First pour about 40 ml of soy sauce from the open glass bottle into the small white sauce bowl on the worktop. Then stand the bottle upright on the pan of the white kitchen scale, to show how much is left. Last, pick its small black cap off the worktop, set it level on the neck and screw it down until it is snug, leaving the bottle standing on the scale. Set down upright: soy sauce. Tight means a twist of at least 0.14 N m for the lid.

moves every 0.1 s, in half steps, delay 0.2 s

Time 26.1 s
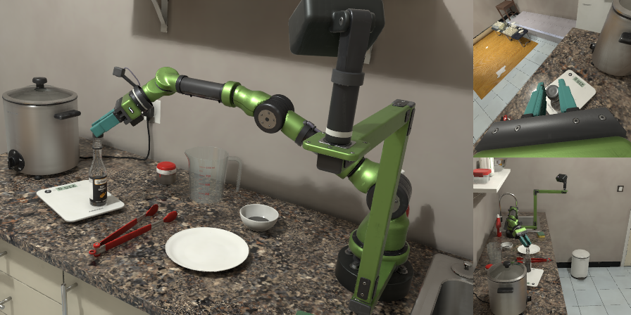C520 R412597550422560484480500598027e524571521

hold
R500502500
hold
hold
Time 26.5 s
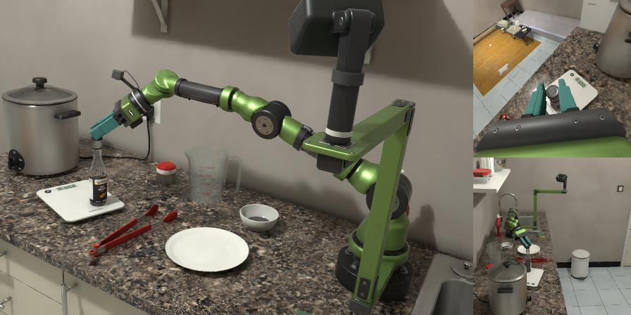C520 R412598550422560483479500598027e524571521

hold
R500502500
R500504500
R499504498
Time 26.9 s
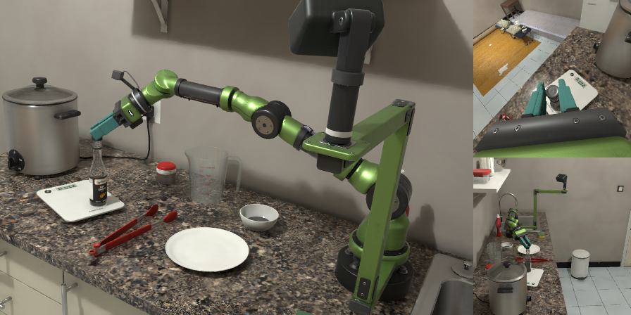C520 R412598550422560483479500598027e524571521

R499504498
R500504500
R500506500
R500506500
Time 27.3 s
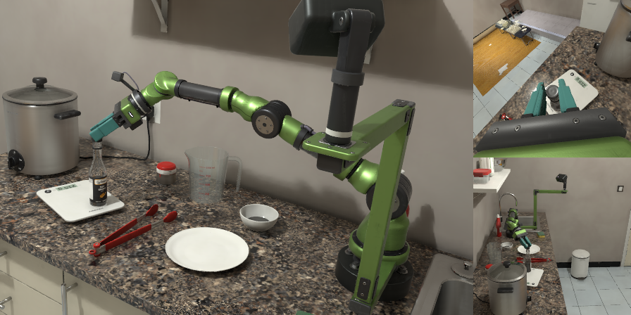C520 R412599550422560483479500598027e524571521

R500506500
hold
hold
hold
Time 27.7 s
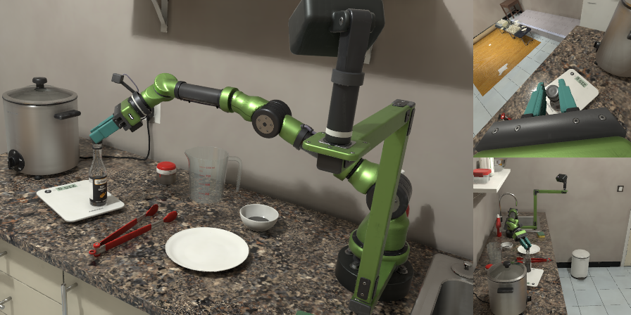C520 R412600550422560483479500598027e524570521

R500508500
R500516500
R500518500499500498500
R500518500500502496500
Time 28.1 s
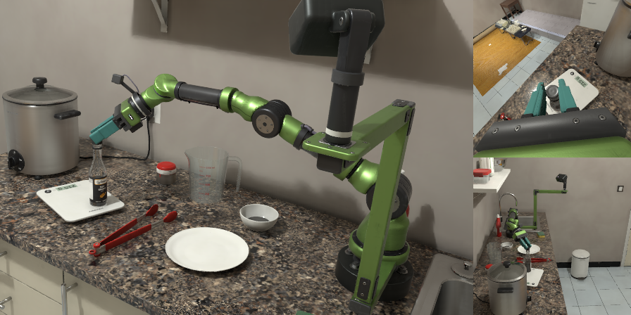C520 R412601550422560483479500598027e524570521

R500518500500514496500
R501520502498530496500
R502520504499538498500
R503520503500538496500
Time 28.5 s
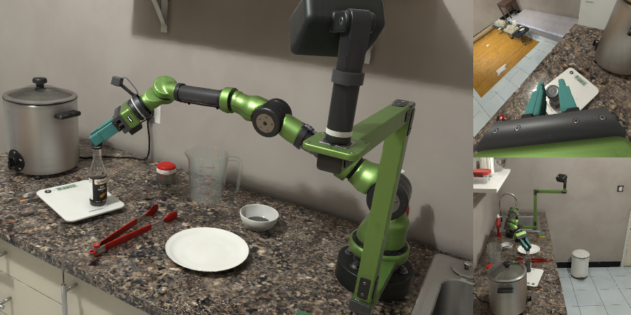C520 R412602550421561489487500599027e525565516

R502520504500538496500
R502520504498538496500
R503520503498538496500
R503520503498538496500
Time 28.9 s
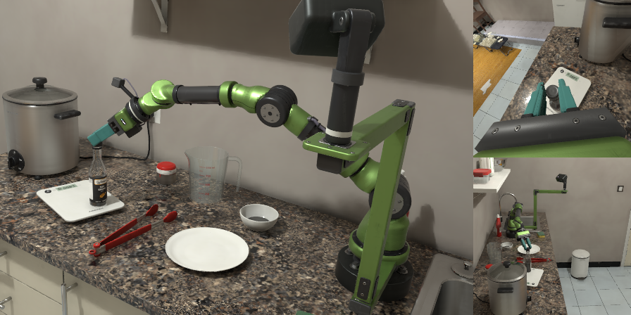C520 R412602551421560512515500599027e524559504

R503520503498538496500
R503520503498538496500
R503520503498540496500
R503520503498540496500
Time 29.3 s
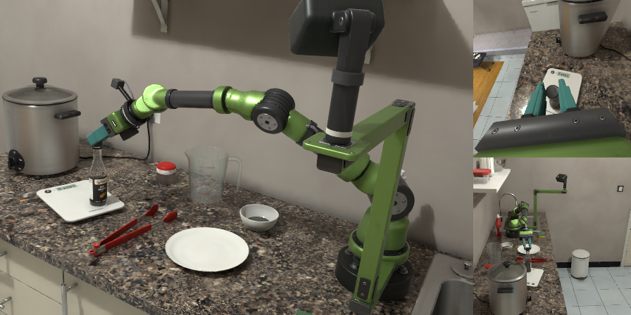C520 R412602551427560534542500591027e521562492

R503520501498538496500
R503520501498538496500
R503518503498540496500
R503518503497536497500
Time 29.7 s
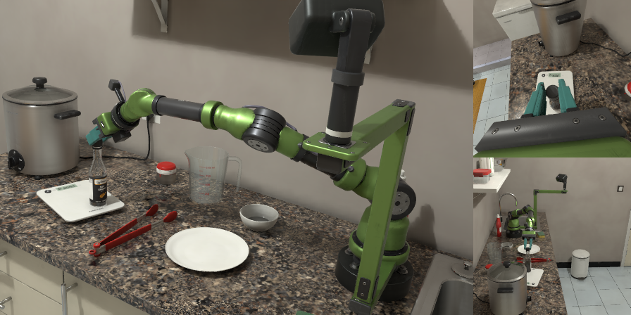C520 R413602552440560553566500575027e516572487

R503514503497522499500
R503510501499508498515
R503508501499502498500
hold
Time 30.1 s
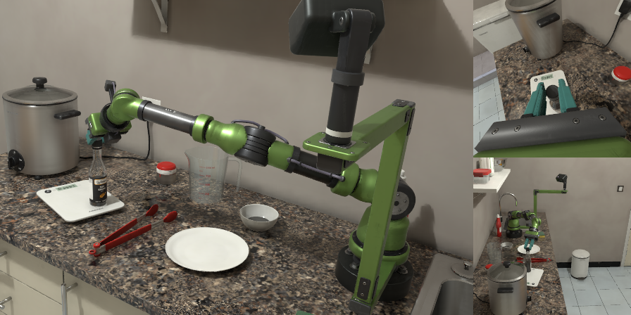C520 R413602552452560564580500560027e514579493

hold
hold
R500502500
hold
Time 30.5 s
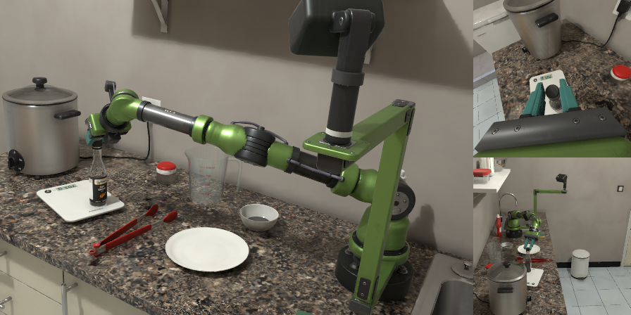C520 R413603552453561564580500560042e514579493

hold
R497496497501486502500
R496492495501472502500
R498494494501466502500
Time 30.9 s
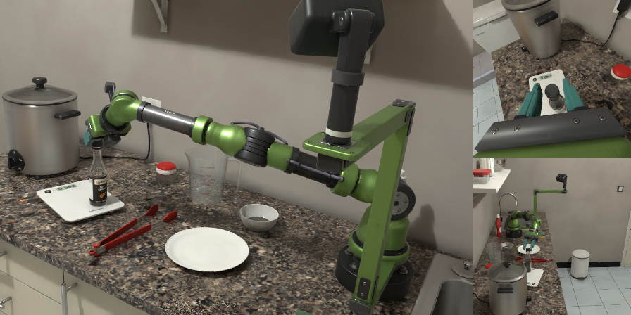C520 R413603552452561563579500561042e514577490

R498500496501466502500
R499502498503466501500
R498500496503466501500
R499500498501466502500
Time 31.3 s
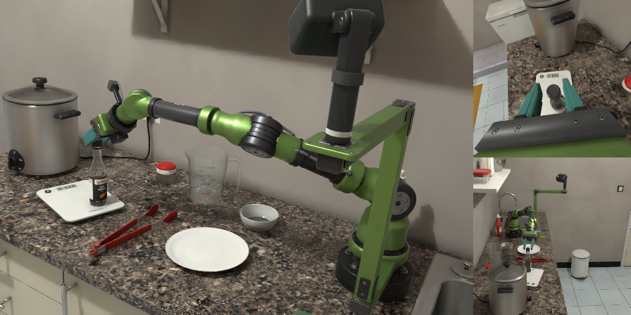C520 R412602551437559549562500579042e518567486

R499500498501466502500
R498500496503464501500
R498498496503464501500
R499498498501466502500
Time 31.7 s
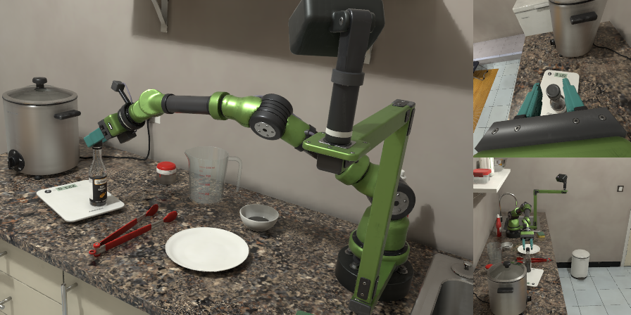C520 R412602551425558532539500592042e523559495

R498498496501466502500
R500500496501464502500
R501500497499464503500
R499500498499466503500
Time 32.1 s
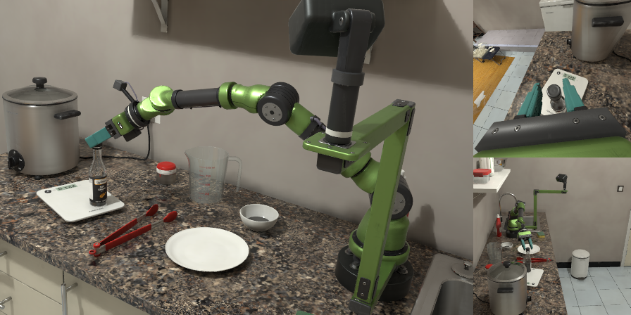C520 R412602550418557512514500599042e526557507

R498500496501466502493
R500500496501466502500
R501500497499468503500
R502500499498480501500
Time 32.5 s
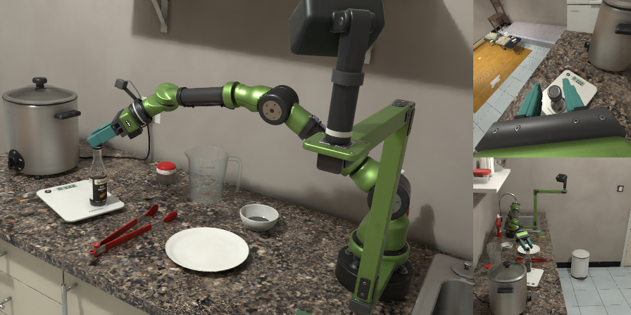C520 R412602549417555490487500599042e526563517

hold
R500500500
R501500502500500500465
hold
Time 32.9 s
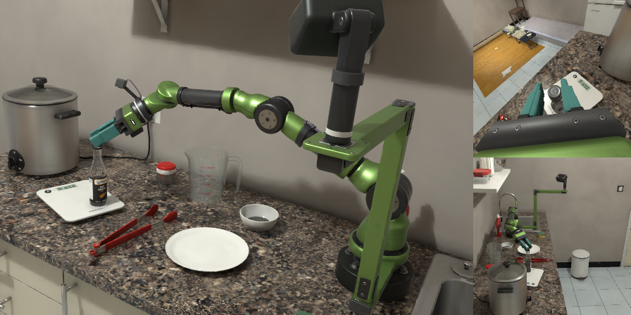C520 R412602549419555479475500597035e526568521

hold
hold
R500502500
R500510500
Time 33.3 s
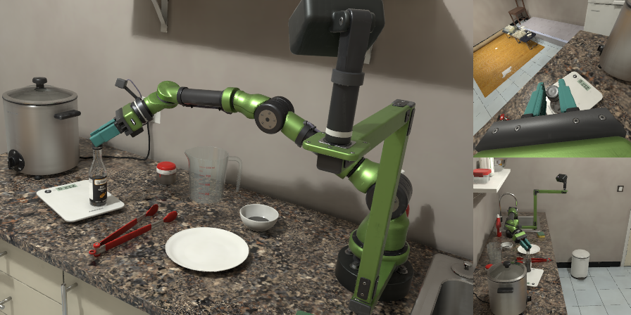C520 R412602549419555479475500597027e526568521

R500516500501504497500
R498518501500516496500
R498518501500526496500e508462471
R501518502501532497500
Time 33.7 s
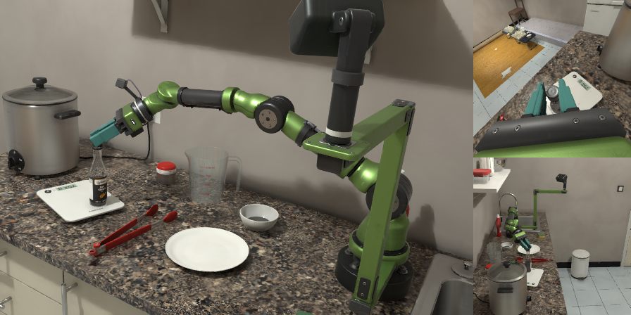C520 R412602549418555482478500598027e526566519

R501520502501534497500
R501520502500534496500
R503520501500534496500
R503520501500536496500
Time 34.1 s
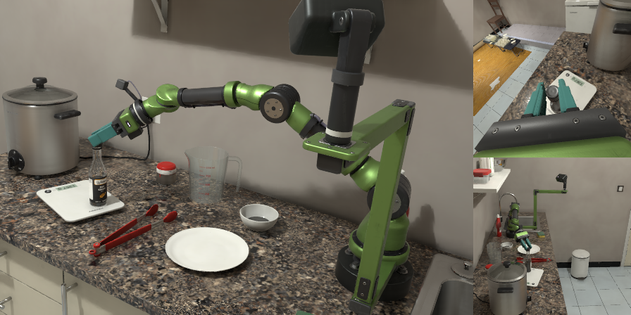C520 R412602550416555502502501600027e527557511

R503520501500536496500
R503520503500534496500
R503520503500534496500
R503520503500534496500
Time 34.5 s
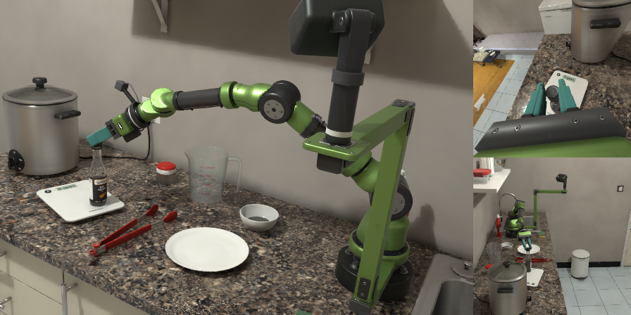C520 R412602551420555524529501596027e525556499

R504520500500534496500
R504520500500536496500
R503520501500536494500
R503518501500534494500
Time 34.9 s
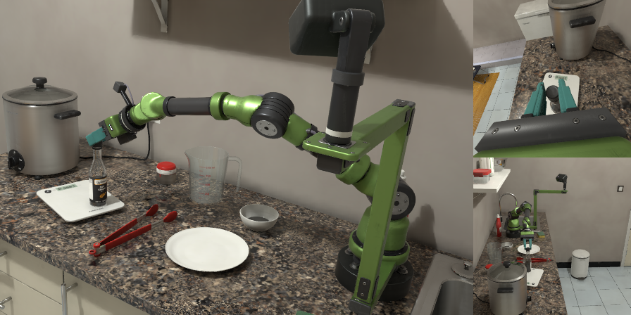C520 R412602551428554543552501585027e519564486

R504518500500534496500
R504518500498536496500
R504518500498534496500
R504514500498522496500
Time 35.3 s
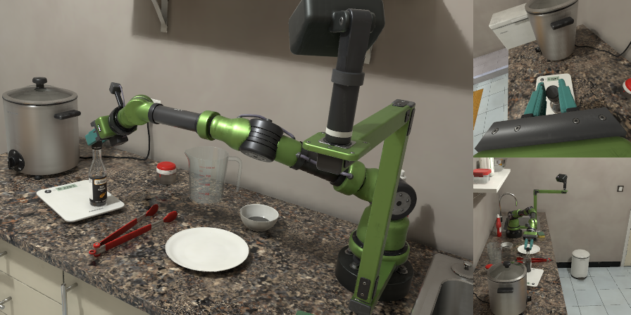C520 R412602552442554560572501569027e515576483

R504508500499508498515
R502508499
hold
hold
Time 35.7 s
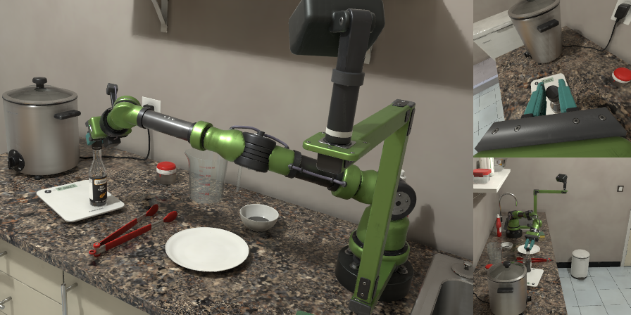C520 R413602552450554568581501559027e514579485

hold
hold
hold
hold
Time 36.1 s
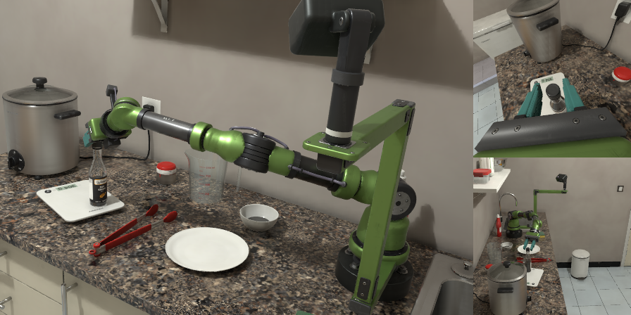C520 R413603552450555567581500559042e514580485

R498496501500486500500
R497494499500470500500
R498496496500466500500
R498498496500466500500
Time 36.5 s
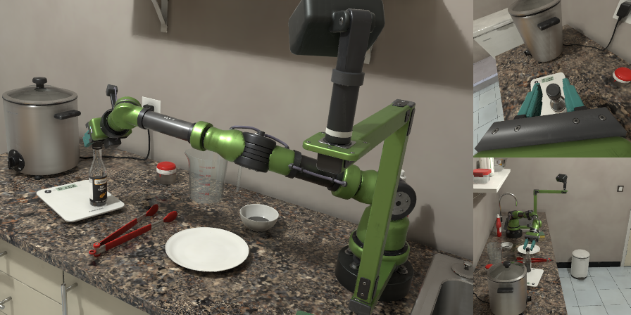C520 R413602552445555563576500565042e515575482

R499500498502466499500
R499500498502466499500
R499502498500466500500
R498500496500464500500
